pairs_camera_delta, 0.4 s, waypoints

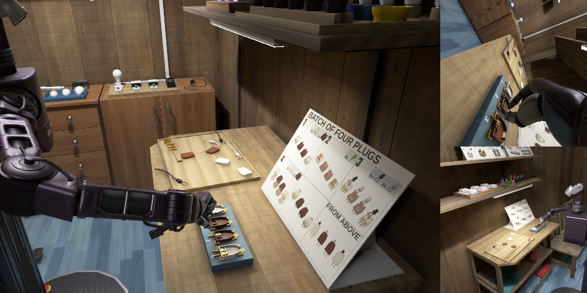R -31 189 821, 47 68 57, -15 -57 80, 2, tips 12 29 105, 13 50 106, 6 37 63, -8 34 56, -18 33 50. Base. Camera 587, -2 -91 -42

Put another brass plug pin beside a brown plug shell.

position x=-36 y=-52 z=+96 rotation rx=-0.4 ry=-0.4 rz=-1.1 grip=+1 thumb thumb_x=+0 thumb_y=+0 thumb_z=+0 index index_x=+0 index_y=+0 index_z=+0 middle middle_x=+0 middle_y=+0 middle_z=+0 ring ring_x=+0 ring_y=+0 ring_z=+0 little little_x=+0 little_y=+0 little_z=+0 | base forward=+0 left=+0 turn_left=+0.0
